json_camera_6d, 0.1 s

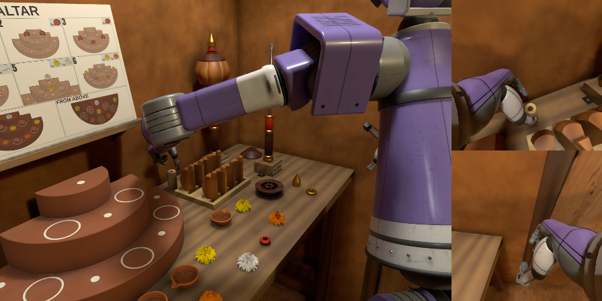R 518 59 1158, -25 74 63, 77 -25 59, 30, tips 16 16 107, 16 78 108, 6 43 74, -10 40 66. L -191 47 1145, 24 75 62, 81 20 -55, 31, tips 15 -15 124, 15 -78 126, 6 -44 75, -10 -40 66. Base. Camera 562, -2 -93 -37
{"right": {"position": [0.518, 0.059, 1.158], "rotation": [-0.593, -0.626, 0.506, 0.767, -0.248, 0.592], "gripper": 0.030, "thumb": [0.016, 0.016, 0.107], "index": [0.016, 0.078, 0.108], "middle": [0.006, 0.043, 0.074], "ring": [-0.010, 0.040, 0.066]}, "left": {"position": [-0.191, 0.047, 1.145], "rotation": [0.536, -0.635, 0.557, 0.810, 0.200, -0.552], "gripper": 0.031, "thumb": [0.015, -0.015, 0.124], "index": [0.015, -0.078, 0.126], "middle": [0.006, -0.044, 0.075], "ring": [-0.010, -0.040, 0.066]}, "base": [0.000, 0.000, 0.000]}

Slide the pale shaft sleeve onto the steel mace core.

{"right": {"position": [0.518, 0.059, 1.158], "rotation": [-0.593, -0.626, 0.506, 0.767, -0.248, 0.592], "gripper": 0.030, "thumb": [0.016, 0.016, 0.107], "index": [0.016, 0.078, 0.108], "middle": [0.006, 0.043, 0.074], "ring": [-0.010, 0.040, 0.066]}, "left": {"position": [-0.191, 0.054, 1.148], "rotation": [0.537, -0.633, 0.558, 0.811, 0.203, -0.549], "gripper": 0.031, "thumb": [0.015, -0.015, 0.124], "index": [0.015, -0.078, 0.126], "middle": [0.006, -0.044, 0.075], "ring": [-0.010, -0.040, 0.066]}, "base": [0.000, 0.000, 0.000]}
